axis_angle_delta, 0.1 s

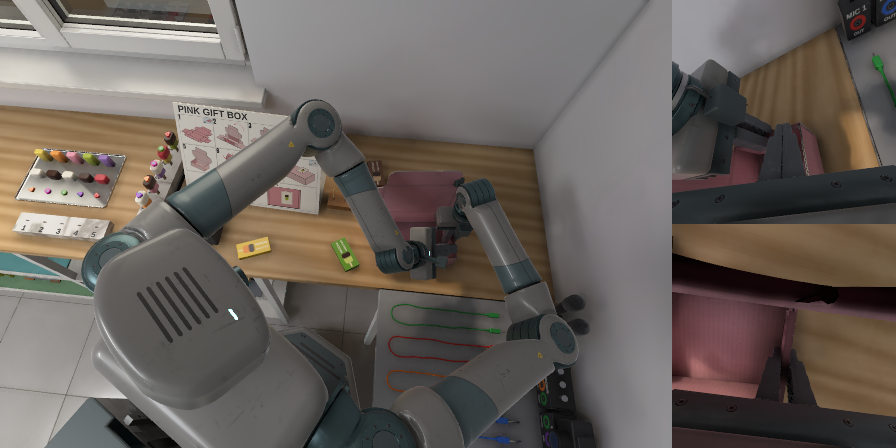R 652 -187 31, 1 -2 -100, 56 -83 2, 10. L 605 -204 83, 67 -40 -62, -72 -53 -44, 0. Base. Camera 107 -161 1056, 35 24 -90, 57 -82 0

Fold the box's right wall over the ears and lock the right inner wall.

right position: -0.3 0.1 -0.2; rotation: -0.82 -0.55 -0.15 1.7; gripper: 0.0
left position: -0.3 -0.1 -1.3; rotation: 0.43 0.87 -0.24 2.2; gripper: 0.5
base: 0.0 0.0 0.0
